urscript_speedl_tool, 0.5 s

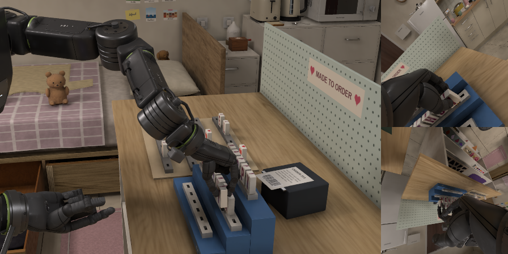R -131 402 648, 96 -25 13, 9 71 70, 29, tips 12 11 104, 12 68 105, 5 37 62, -9 34 56, -18 33 50. L 69 489 855, 13 99 3, -97 13 -19, 9, tips 12 -26 104, 20 -48 105, 5 -48 106, -8 -35 47, -18 -35 43. Base. Camera 627, 0 38 92, 100 -1 0

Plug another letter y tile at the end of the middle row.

speedl(in_tool([0.000, 0.000, 0.000, 0.00, 0.00, 0.00]), a=5) # right
rq_move(163) # right
set_thumb([0.000, 0.000, 0.000]) # right
set_index([0.000, 0.000, 0.000]) # right
set_middle([0.000, 0.000, 0.000]) # right
set_ring([0.000, 0.000, 0.000]) # right
set_little([0.000, 0.000, 0.000]) # right
speedl(in_tool([0.012, -0.029, 0.016, 0.00, 0.00, 0.00]), a=5) # left
rq_move(255) # left
set_thumb([0.000, 0.000, 0.000]) # left
set_index([0.000, 0.000, 0.000]) # left
set_middle([0.000, 0.000, 0.000]) # left
set_ring([0.000, 0.000, 0.000]) # left
set_little([0.000, 0.000, 0.000]) # left
set_base([0.000, 0.000, 0.000])
